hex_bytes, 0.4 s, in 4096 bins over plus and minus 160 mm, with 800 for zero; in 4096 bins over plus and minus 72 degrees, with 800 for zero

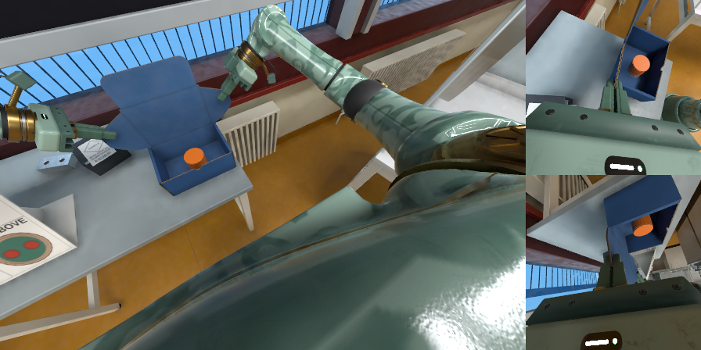R -125 346 472, -68 70 -21, 30 0 -95, 2. L -398 343 315, 52 71 47, 67 0 -74, 2. Base. Camera 1386, 0 87 49, 100 0 0

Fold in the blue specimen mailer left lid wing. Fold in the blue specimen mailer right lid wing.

7E28C580E92F801921FFF8168D281C91B8146E0FFF800800800
